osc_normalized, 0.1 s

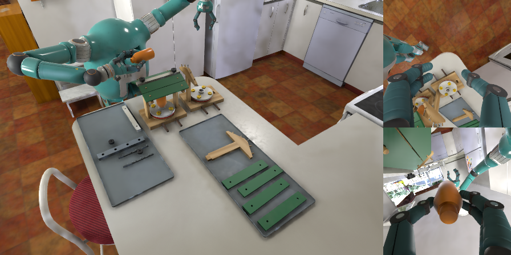R 389 -99 320, 0 100 0, -96 0 27, 44, tips 0 -31 145, 12 30 146, -12 31 146. L 344 399 317, 0 1 -100, 80 61 0, 55, tips 0 37 145, 12 -35 147, -12 -36 147. Base. Camera 1314 -658 874, -52 51 -69, 70 71 0

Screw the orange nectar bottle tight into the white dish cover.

[0.000, -0.002, 0.000, 0.000, 0.000, 0.000, 0.54, 0.000, 0.000, 0.000, 0.000, 0.000, 0.000, 0.000, 0.000, 0.000, 0.000, 0.000, 0.000, 0.000, 0.000, 0.000, 0.11, 0.000, 0.000, 0.000, 0.000, 0.000, 0.000, 0.000, 0.000, 0.000, -0.077, 0.093, -0.019]
